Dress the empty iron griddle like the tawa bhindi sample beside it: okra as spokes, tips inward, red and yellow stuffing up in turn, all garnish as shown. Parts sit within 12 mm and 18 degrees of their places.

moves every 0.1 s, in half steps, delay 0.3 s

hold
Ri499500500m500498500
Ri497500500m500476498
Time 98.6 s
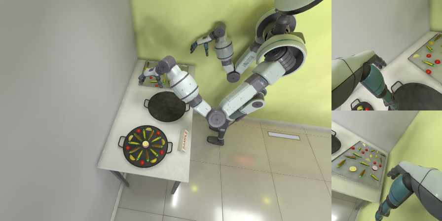C555 R584716563500600500405500532119t521486652i530630654m506630655e669754535 L481707459500600500594500467119t521513652i530370654m506370654e584710390

Ri494500500m501446482
Ri493500499m502435454
Rm502454449
Rm502481465
hold
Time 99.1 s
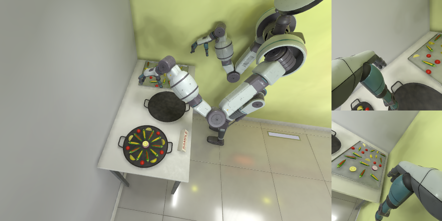C555 R584716563500600500405500532108t521486652i527630653m506600650e669754535 L481707459500600500594500467119t521513652i530370654m506370654e584710390

Rm500498492
Ri499499500m500500494
Rt500503501i499496501m500500496 L500496487
Rt500507501i500494500 L500490468
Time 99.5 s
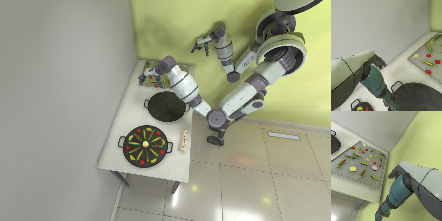C555 R584716563500600500405500532084t521486652i522626654m508555599e669754535 L481707459500600500594500467119t521513652i530370654m506370654e584710390

Rt500510501i500493499 L500484448
Rt500510500i500492499 L502480435
Rt500510500i500492499 L502478423
Rt500510500i500491500 L500474416
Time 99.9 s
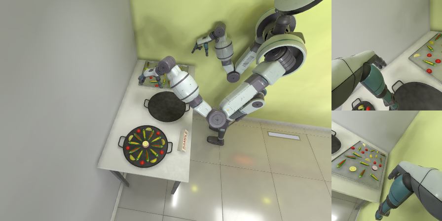C555 R584716563500600500405500532077t522490653i521620656m508554593e669754535 L481706456500600500594500467119t521513652i530370654m506370654e584709388

Rt500511500i500490500 L500474410
Rt500511500i500494500 L501472406
Rt500505500i500499500 L500470403
Rt500509500i501489500m500500498 L499468399
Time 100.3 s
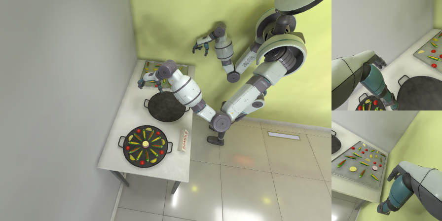C555 R584716563500600500405500532058t522503653i521608654m508554593e669754535 L482701441500600500594500467119t521513652i530370654m506370654e588706379

Rt499500500i500498500m500500499 L499470399
Rt500502500m500500501 L501470401
Rm500500501 L501472406
Ri500501500 L501472408
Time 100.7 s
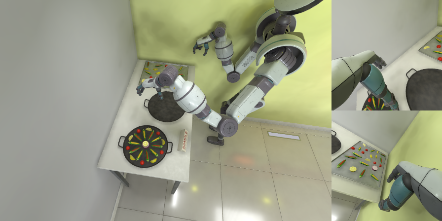C555 R584716563500600500405500532044t522513653i522600655m508554593e669754535 L482695421500600500594500467119t521513652i530370654m506370654e593700368

Rt500501500 L501474414
L500476422e512480477
L501478433e508484482
L501484444
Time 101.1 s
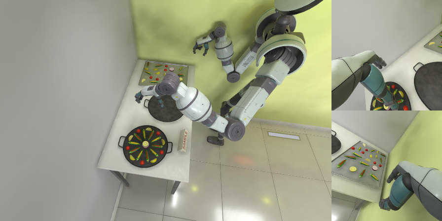C555 R584716563500600500405500532042t521515653i522600654m508554593e669754535 L483689401500600501594500467119t521513652i530370654m506370654e597695359

L500490462
L499494483
hold
hold
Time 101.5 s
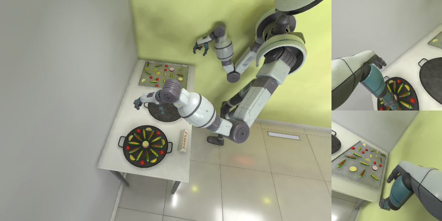C555 R584716563500600500405500532042t521515653i522600654m508554593e669754535 L483685387500600501594500467119t521513652i530370654m506370654e600691355

hold
R500512500e505508504 L500514500499500497500e502500492
R503532499499500497500e507524504 L500536500e506504481
R504550499499500496500e499538485 L500552500499500497500e509514471
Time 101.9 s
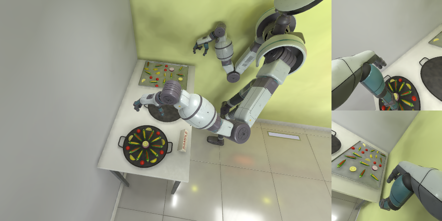C555 R584716563500600500405500532042t521515653i522600654m508554593e668754535 L483684385500600500594500467119t521513652i530370654m506370654e600690354

R505560497498500493500e495544475 L498538499e508514469
R504554495497500495500e502538482 L499512497501500503500e507500471
R503528499e504518495 L500488500503500505500e508486475
R501504503500500500500e500502500 L502482501e506484487
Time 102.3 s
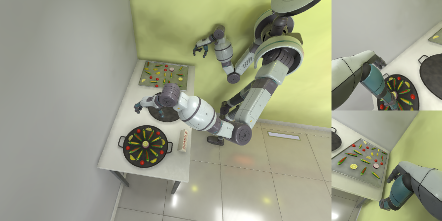C555 R585722563502600499405502532042t521515653i522600654m508554593e670758534 L483692385502600499594498467119t521513652i530370654m506370654e601692351

R501498503
hold
hold
hold
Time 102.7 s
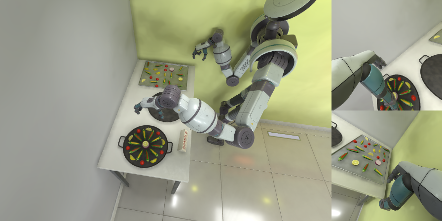C555 R585729562504600498405504532042t521515653i522600654m508554593e670763532 L483691385499600500594501467119t521513652i530370654m506370654e602690346

B500502500
B500504500
B500506499
B501509499
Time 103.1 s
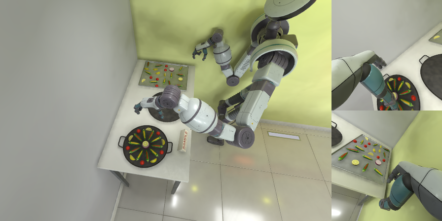C555 R586729562504600498405505532042t521515653i522600654m508554593e670763531 L483692385500600500594500467119t521513652i530370654m506370654e603690346

B501512499
B501515499
B500517499
B501520499
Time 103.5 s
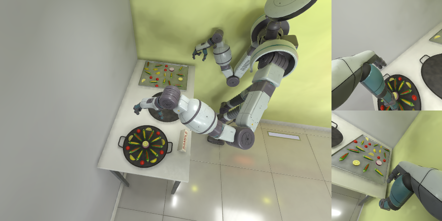C555 R585729561504600498405505532042t521515653i522600654m508554593e670763529 L482692383500600500594500467119t521513652i530370654m506370654e601690344

B501522498
B501524498
B501526498
B501528498
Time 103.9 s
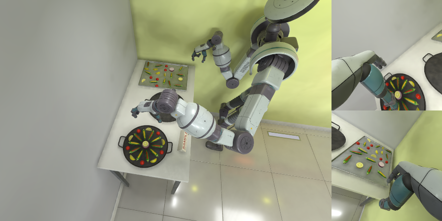C555 R583729554504600498406505532042t521515653i522600654m508554593e667763523 L479692377500600500594500467119t521513652i530370654m506370654e599690338

B502531498
B502532498
B502534497
B501535497
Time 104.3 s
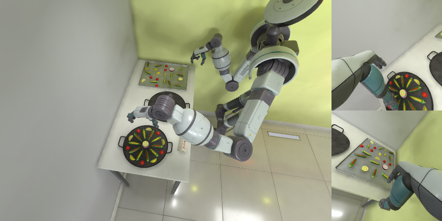C555 R579729545504600498406505533042t521515653i522600654m508554593e663763513 L474692369500600500594500466119t521513652i530370654m506370654e594690329

B501537497
B502538497
B502539497
B502540497
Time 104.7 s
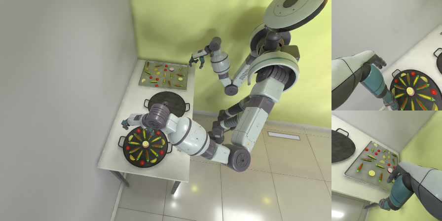C555 R574729533504600498406505534042t521515653i522600654m508554593e658763500 L468692357500600500594500465119t521513652i530370654m506370654e587690316

B502541497
B502542497
B502542497
B502542497
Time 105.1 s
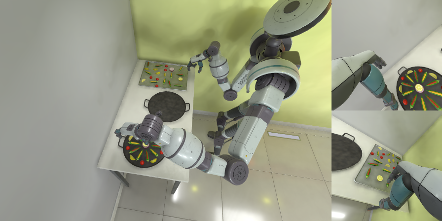C555 R569729519504600498406505534042t521515653i522600654m508554593e653763486 L461692344500600500594500465119t521513652i530370654m506370654e580690302

B502542497
B502542497
B502542497
B502541497
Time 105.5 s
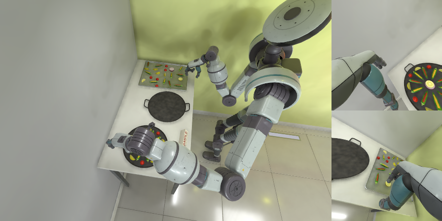C555 R563729504504600498407505535042t521515653i522600654m508554593e646763470 L453692330500600500593500464119t521513652i530370654m506370654e572690287

B502540497
B502540497
L501500503 B502539497
B502538497
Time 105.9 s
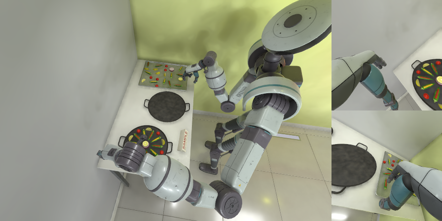C555 R556729489504600498407505536042t521515653i522600654m508554593e639763454 L446692315500600500593500463119t521513652i530370654m506370654e563690272

B502536497
B501535497
B501533497
B501532498
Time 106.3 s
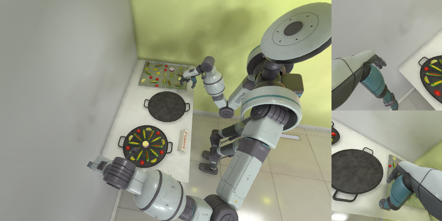C555 R550729475504600498407505537042t521515653i522600654m508554593e633763439 L438692303500600500593500462119t521513652i530370654m506370654e556690258

B502530498
B502528498
B501525498
B501523498
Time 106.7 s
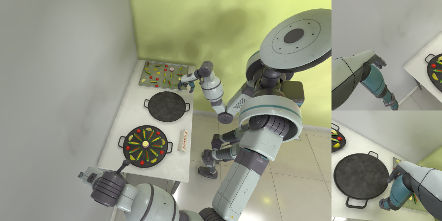C555 R545729463504600498407505538042t521515653i522600654m508554593e628763427 L432692292500600500592500461119t521513652i530370654m506370654e549690246

B501521498
B501519499
B501517499
B501514499
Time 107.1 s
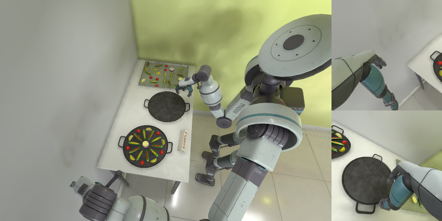C555 R541729453504600498408505538042t521515653i522600654m508554593e623763417 L426692283500600500592500461119t521513652i530370654m506370654e543690237

B500511499
B500508499
B500506500
hold
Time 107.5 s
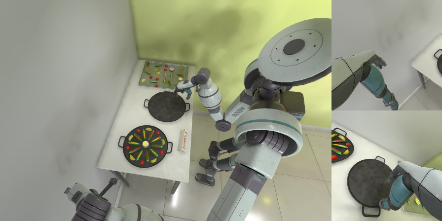C555 R538729447504600498408505539042t521515653i522600654m508554593e620763410 L423692277500600500592500461119t521513652i530370654m506370654e540690230

hold
hold
hold
hold
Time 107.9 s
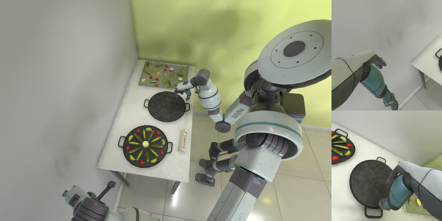C555 R537729445504600498408505539042t521515653i522600654m508554593e619763408 L422692275500600500592500461119t521513652i530370654m506370654e539690228

hold
hold
hold
R497498501
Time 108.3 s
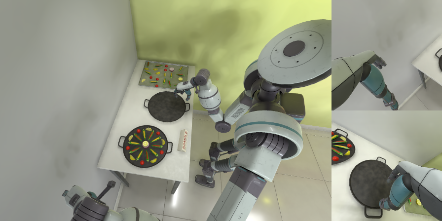C555 R537729445504600498408505539042t521515653i522600654m508554593e619763408 L422692275500600500592500461119t521513652i530370654m506370654e539690228

R491496501501500503500e497500510
R485494499503498503500e498500518
R481492500503498503500e496500526
R475486498503496505500e492498531
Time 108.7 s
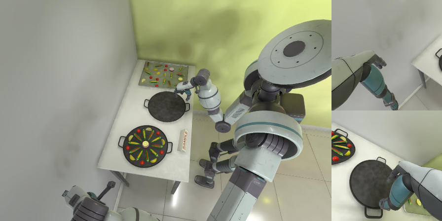C555 R537729445504600498408505539042t521515653i522600654m508554593e619763408 L422692275500600500592500461119t521513652i530370654m506370654e539690228

R469484498504496508500e490498537
R465482499504496508500e490498543
R461482498506496508500e488496549
R457478497505494510500e488494557
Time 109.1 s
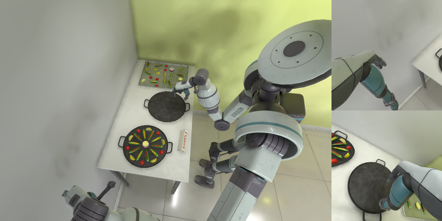C555 R533727445502600500407502537042t521515653i522600654m508554593e618763413 L422692275500600500592500461119t521513652i530370654m506370654e539690228

R456482494505494510500e488494563
R453478495505494510500e486490569
R451480495506494508500e487484573
R449478494505494510500e487480580
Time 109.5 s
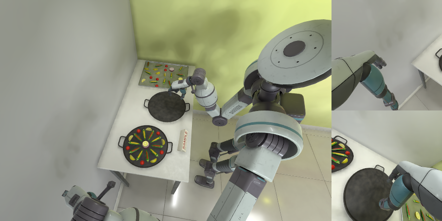C555 R525723444496600504406495534042t521515653i522600654m508554593e615762423 L422692275500600500592500461119t521513652i530370654m506370654e539690228

R450482492505492510500e487478584
R450488492506492508500e488476589
R451488495504494508500e487468592
R453492497504494508500e491462594
